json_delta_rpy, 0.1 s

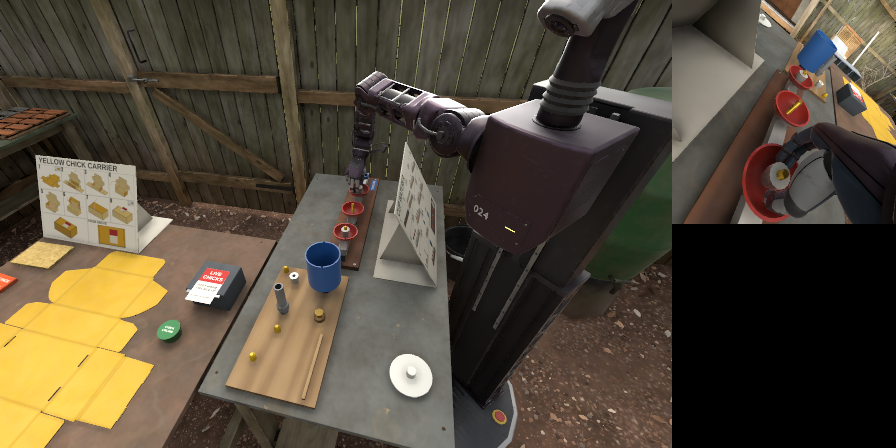R 20 -582 98, -12 -7 -99, 85 51 -14, 34, tips 13 16 104, 20 62 105, 5 63 105, -8 34 55, -18 33 50. Base. Camera 603 221 758, -39 -65 -65, -85 53 -3

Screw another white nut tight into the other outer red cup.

{"arm": {"position": {"x": 0.2, "y": 0.1, "z": 0.4}, "rotation": {"roll": -0.1, "pitch": -0.4, "yaw": 12.0}}}
